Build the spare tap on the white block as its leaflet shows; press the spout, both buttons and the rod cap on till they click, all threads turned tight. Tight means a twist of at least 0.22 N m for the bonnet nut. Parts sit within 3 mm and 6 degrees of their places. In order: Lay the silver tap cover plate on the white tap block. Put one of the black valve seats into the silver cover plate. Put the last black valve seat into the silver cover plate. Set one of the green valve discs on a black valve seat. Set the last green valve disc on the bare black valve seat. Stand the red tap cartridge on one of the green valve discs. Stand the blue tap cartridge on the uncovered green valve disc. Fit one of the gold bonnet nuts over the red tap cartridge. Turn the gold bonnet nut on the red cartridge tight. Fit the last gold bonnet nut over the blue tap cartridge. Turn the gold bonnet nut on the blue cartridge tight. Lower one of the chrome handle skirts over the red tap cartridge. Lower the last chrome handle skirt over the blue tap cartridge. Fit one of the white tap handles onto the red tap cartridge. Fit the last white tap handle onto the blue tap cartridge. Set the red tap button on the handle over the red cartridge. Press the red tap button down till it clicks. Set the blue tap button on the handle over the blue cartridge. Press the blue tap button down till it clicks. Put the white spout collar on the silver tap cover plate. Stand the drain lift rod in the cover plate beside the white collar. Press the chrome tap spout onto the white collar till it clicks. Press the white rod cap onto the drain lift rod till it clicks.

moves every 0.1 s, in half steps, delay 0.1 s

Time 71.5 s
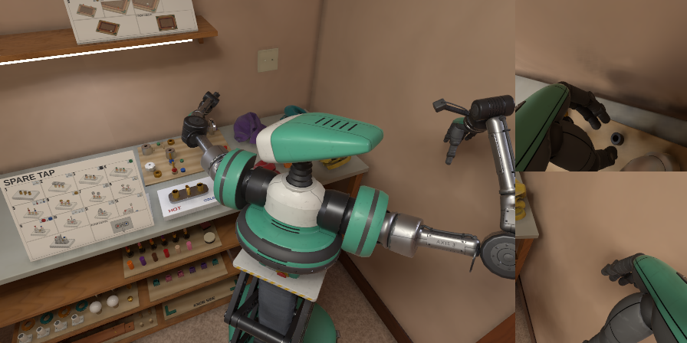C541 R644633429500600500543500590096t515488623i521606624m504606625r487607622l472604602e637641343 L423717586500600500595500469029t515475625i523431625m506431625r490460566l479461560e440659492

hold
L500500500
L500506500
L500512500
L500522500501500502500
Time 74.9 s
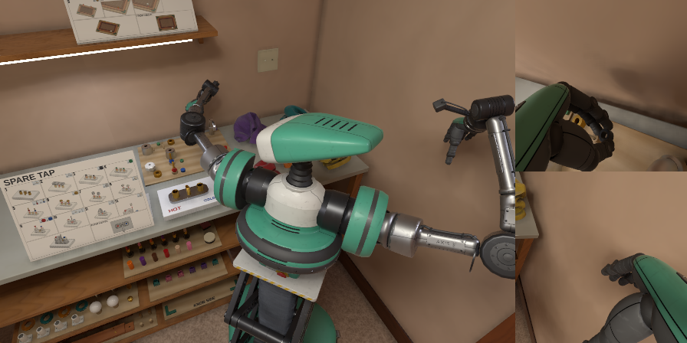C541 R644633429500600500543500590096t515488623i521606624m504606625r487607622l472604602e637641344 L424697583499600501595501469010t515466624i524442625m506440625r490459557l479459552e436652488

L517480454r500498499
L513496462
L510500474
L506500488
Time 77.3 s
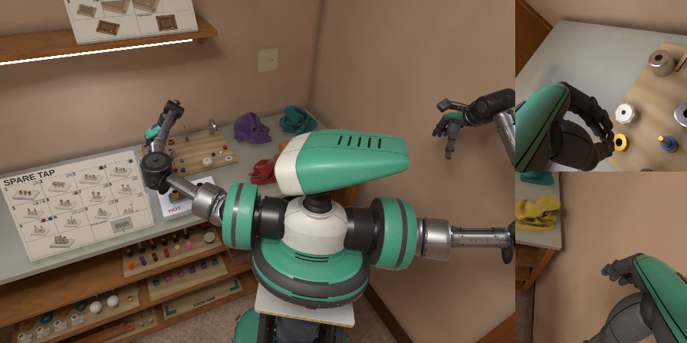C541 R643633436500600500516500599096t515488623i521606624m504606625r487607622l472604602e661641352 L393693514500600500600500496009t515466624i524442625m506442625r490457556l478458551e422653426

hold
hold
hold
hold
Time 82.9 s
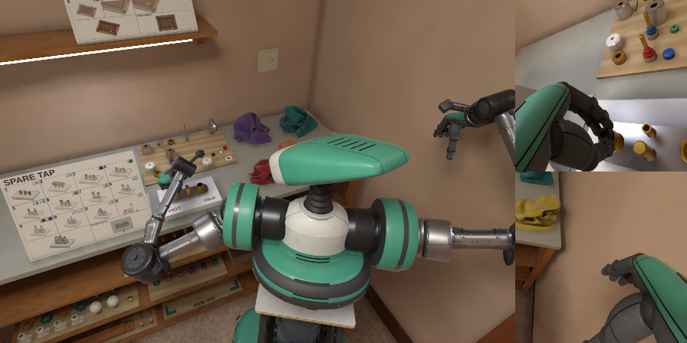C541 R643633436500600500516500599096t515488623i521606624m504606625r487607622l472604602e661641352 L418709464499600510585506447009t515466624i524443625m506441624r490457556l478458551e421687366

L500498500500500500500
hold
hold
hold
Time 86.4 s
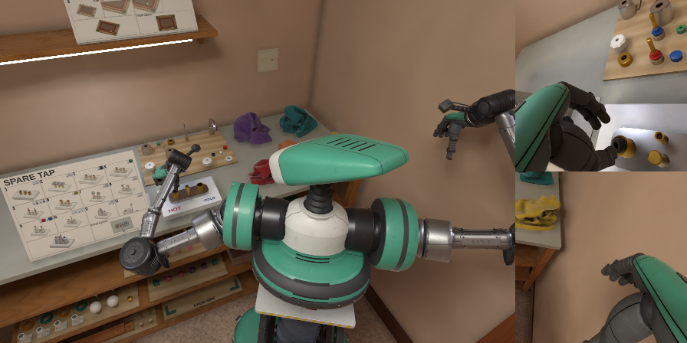C541 R643633436500600500516500599096t515488623i521606624m504606625r487607622l472604602e661641352 L414705465500600504585502447029t515475624i523431625m507432625r490460566l479461560e419684369

L492510502
L499510502497500501500
L502510501
L501510503
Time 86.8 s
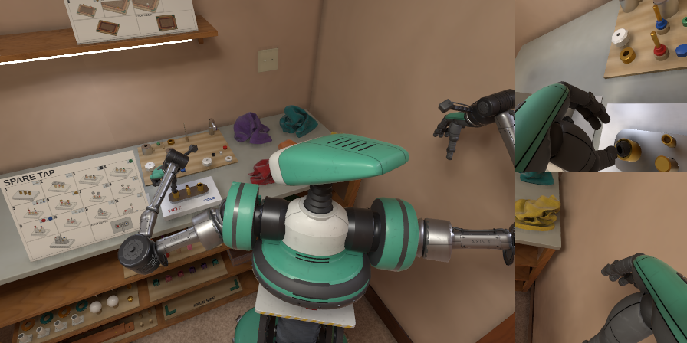C541 R643633436500600500516500599096t515488623i521606624m504606625r487607622l472604602e661641352 L412707465500600500585500447029t515475624i523431625m507432625r490460566l479461560e418683370

L501508503
L501508506e501508503
L502508504
L502508504
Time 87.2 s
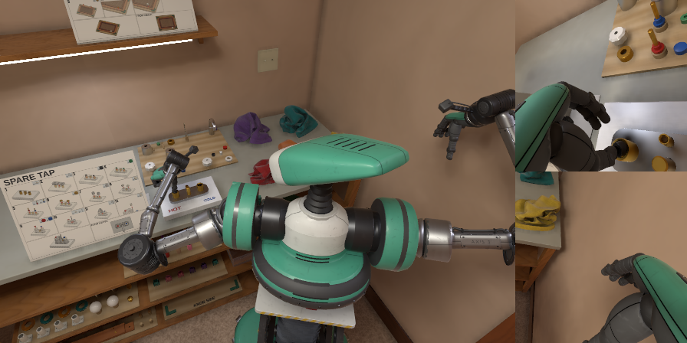C541 R643633436500600500516500599096t515488623i521606624m504606625r487607622l472604602e661641352 L412708465500600500585500447029t513475624i523431625m507432625r490460566l479461560e418684371

L501506506
L501506506t503501501
L501506506
L501506506t505500501
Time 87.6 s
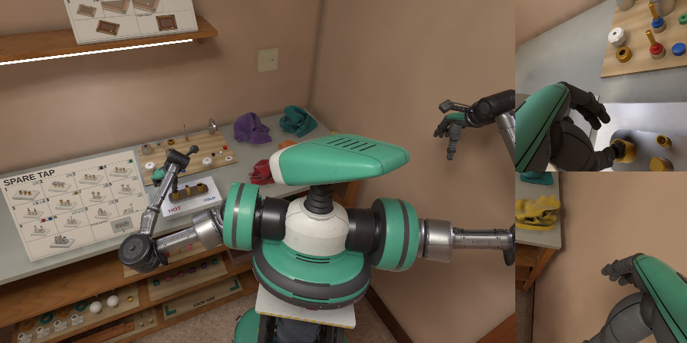C541 R643633436500600500516500599096t515488623i521606624m504606625r487607622l472604602e661641352 L413708466500600500585500447029t511475624i523431625m507432625r490460566l479461560e418683372

L503506507t506500501
L503506507t507500501
L503506507t509500501
L504506508t510499500
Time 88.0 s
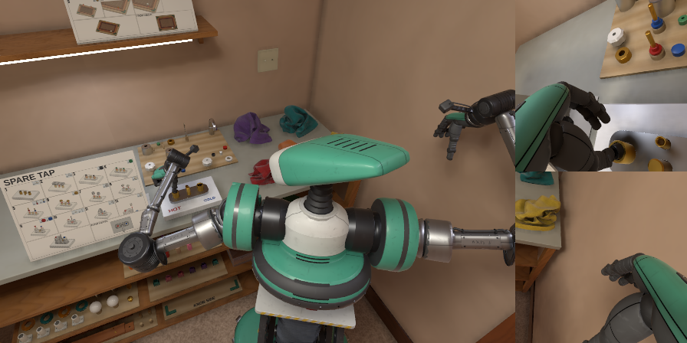C541 R643633435500600500516499599096t515488623i521606624m504606625r487607622l472604602e661641352 L413708466500600499585500447030t510476624i523431625m507432625r490460566l479461560e417683372

L504506508t511499500
L503504509t512499500
L503504509t513498500
L503504509t514498500
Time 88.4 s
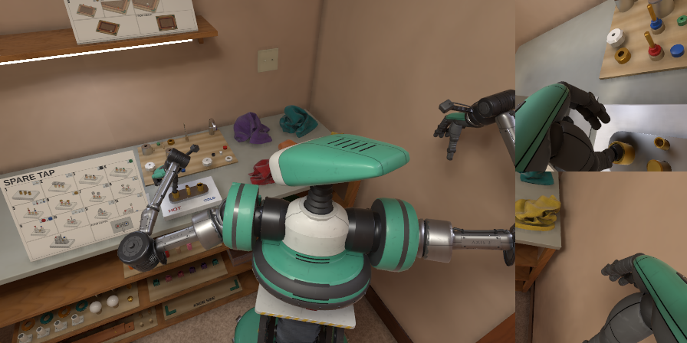C541 R643633435500600501516499599096t515488623i521606624m504606625r487607622l472604602e661641352 L413708467500600499585499447031t510477624i523431625m507432625r490460566l479461560e417683373

L506502509t515497500
L506500509t516496500
L506496509t517496500
L501492506t512497500
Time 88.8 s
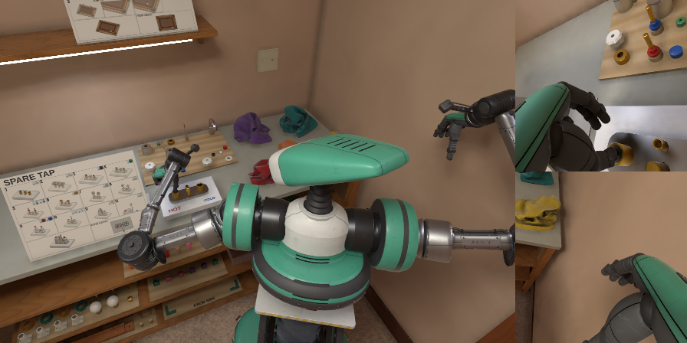C541 R643633435500600500516499599096t515488623i521606624m504606625r487607622l472604602e661641352 L413708468500600499585500447030t517476624i523431625m507432625r490460566l479461560e417682374

L498488499t497500500
L503488492t491501500
L513492485t491502500
L520496482
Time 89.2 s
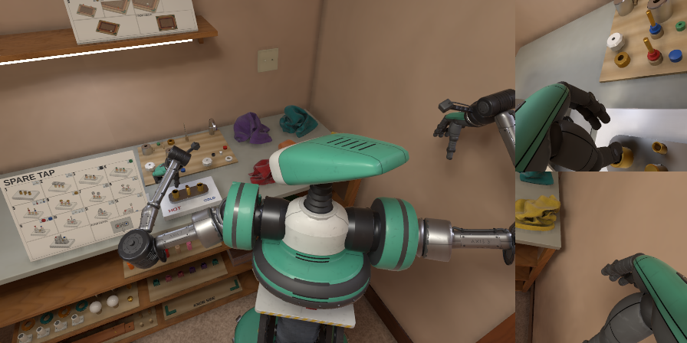C541 R643633436500600500516500599096t515488623i521606624m504606625r487607622l472604602e661641352 L414706468500600500585500447028t521474624i523431625m507432625r490460566l479461560e417682374

L521498480t497501500
L519500484
Lt499500500
hold
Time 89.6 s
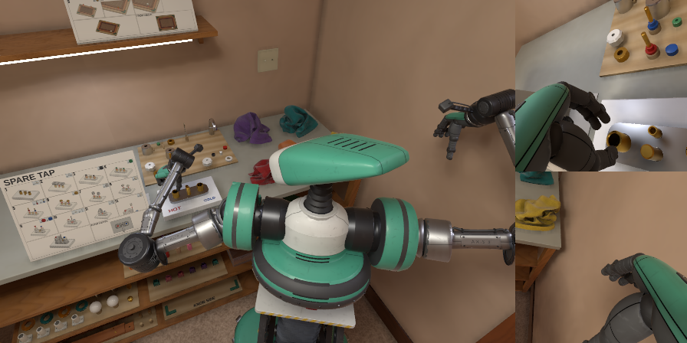C541 R643633436500600500516500599096t515488623i521606624m504606625r487607622l472604602e661641352 L418706464500600500585500447029t515475624i523431625m507432625r490460566l479461560e418683371

hold
hold
L500498500
L500496500
L500492500
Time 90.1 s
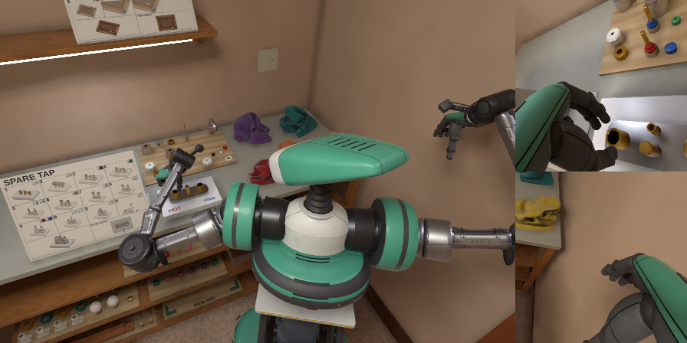C541 R643633436500600500516500599096t515488623i521606624m504606625r487607622l472604602e661641352 L418705464500600500585500447029t515475624i523431625m507432625r490460566l479461560e418683371

L501490503500502500500
L504486515500506500500
L510486531500510500500e490494529
L518492551500512500500e486490546
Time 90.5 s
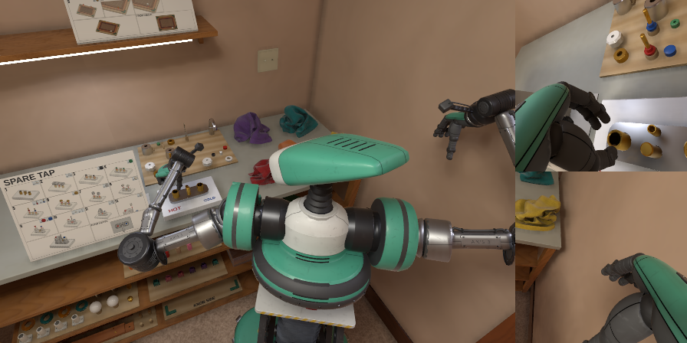C541 R643633436500600500516500599096t515488623i521606624m504606625r487607622l472604602e661641352 L418703466500600500584500445029t515475624i523431625m507432625r490460566l479461560e417682374

L524500567500514500500
L530504584502518501500
L535510594500522500500
L538510604501524498500
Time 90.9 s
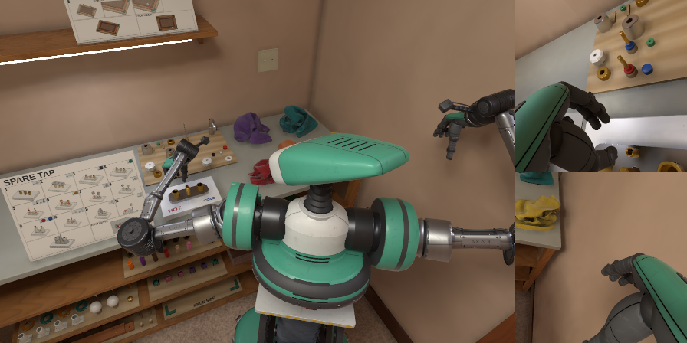C541 R643633436500600500516500599096t515488623i521606624m504606625r487607622l472604602e661641352 L424703480500600500577500436029t515475624i523431625m507432625r490460566l479461560e413675388

L539510609501524498500
L540512612503524499500
L540514612502524501500
L539518609502524501500
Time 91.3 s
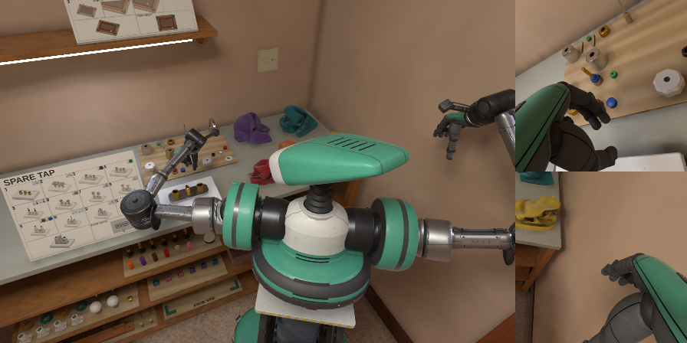C541 R643633436500600500516500599096t515488623i521606624m504606625r487607622l472604602e661641352 L432706502500600499565499424029t515475624i523431625m507432625r490460566l479461560e414665407

L539520609503526499500
L539522609503526499500
L537522608503524499500e541466589
L534520599503522499500e543468578
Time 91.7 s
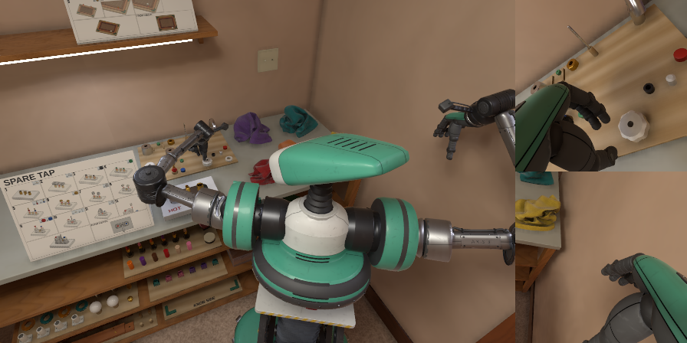C541 R643633436500600500516500599096t515488623i521606624m504606625r487607622l472604602e661641352 L440710524500600499551499414029t515475624i523431625m507432625r490460566l479461560e421658425

L529516585503518499500e544480564
L522516566503514499500
L518514551503512499500
L508516530502508501500
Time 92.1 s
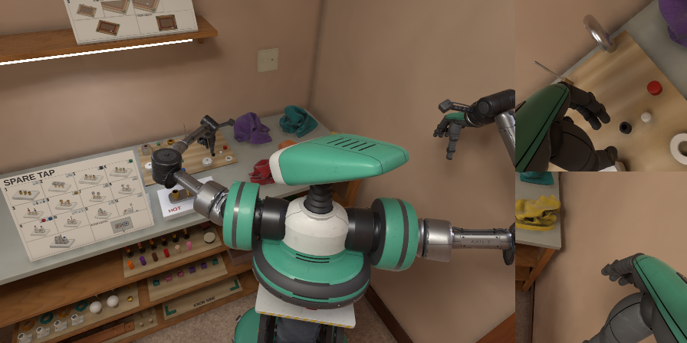C541 R643633436500600500516500599096t515488623i521606624m504606625r487607622l472604602e661641352 L446714540500600500540500408029t515475624i523431625m507432625r490460566l479461560e429656437

L504514512502506501500
L501508503
hold
hold
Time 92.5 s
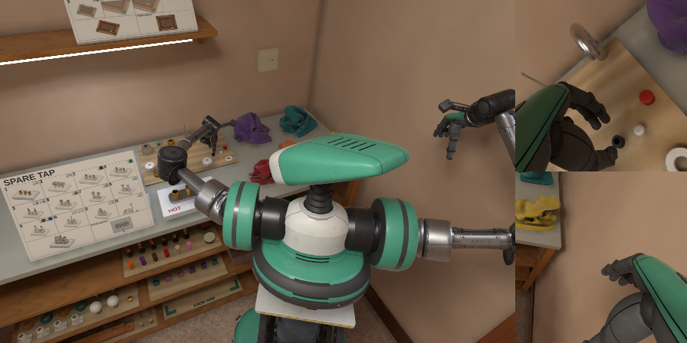C541 R643633436500600500516500599096t515488623i521606624m504606625r487607622l472604602e661641352 L447716543500600500536500407029t515475624i523431625m507432625r490460566l479461560e430656439

hold
L501506498
L502514497
L501524496
L501530496
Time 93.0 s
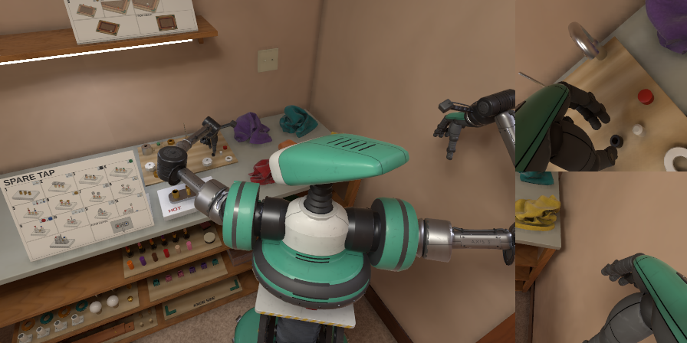C541 R643633436500600500516500599096t515488623i521606624m504606625r487607622l472604602e661641352 L447718543500600501536501407029t515475624i523431625m507432625r490460566l479461560e430657439

L499532497
L501526498
L500516500
L500510500
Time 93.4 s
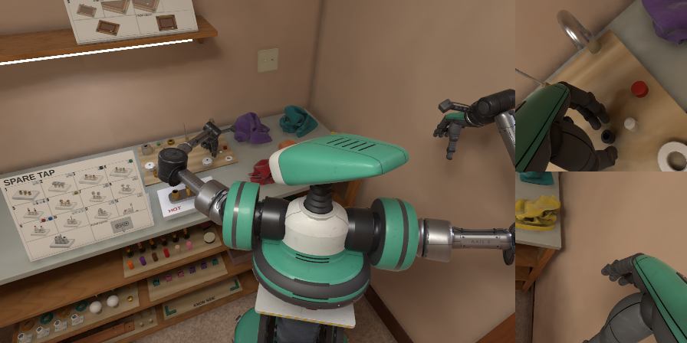C541 R643633436500600500516500599096t515488623i521606624m504606625r487607622l472604602e661641352 L447724543500600500536500407029t515475624i523431625m507432625r490460566l479461560e430659439

hold
hold
hold
Lt500497500i500503500m500502500
Lt500492500i500508500m500508500
